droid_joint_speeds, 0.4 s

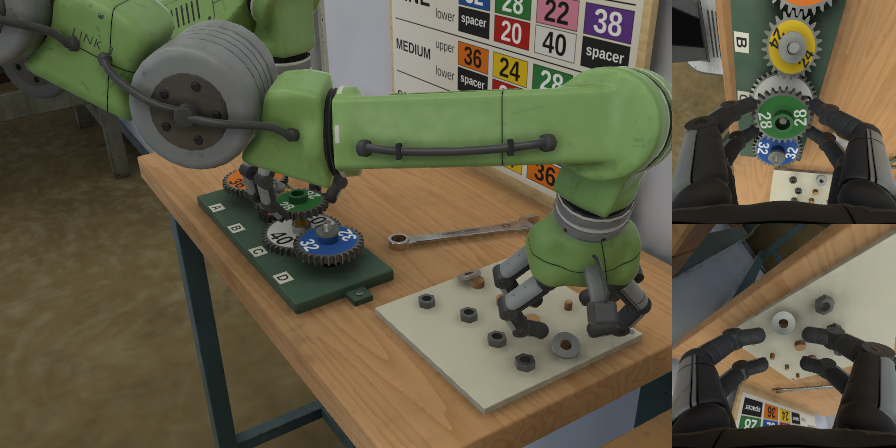R joints 37 23 25 44 162 114 -43, 542 -442 33, 17 29 -94, -86 52 0, 35, tips 19 -26 130, 18 26 131, -18 25 131, -18 -26 130. L joints -42 9 27 73 125 141 -6, 418 -110 74, 0 0 -100, 99 11 0, 57, tips 19 35 146, 18 -38 146, -18 -38 146, -18 35 146. Torso joints 804. Base. Camera 92 -864 466, 39 79 -47, 88 -47 -7

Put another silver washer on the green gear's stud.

[0.00, 0.07, -0.11, -0.07, 0.08, -0.14, 0.00, 0.72, 0.000, 0.000, 0.000, 0.000, 0.000, 0.000, 0.000, 0.000, 0.000, 0.000, 0.000, 0.000, 0.00, 0.02, -0.05, 0.00, 0.05, -0.07, 0.06, 0.67, 0.000, 0.000, 0.000, 0.000, 0.000, 0.000, 0.000, 0.000, 0.000, 0.000, 0.000, 0.000, 0.000, 0.000, 0.000, 0.000]
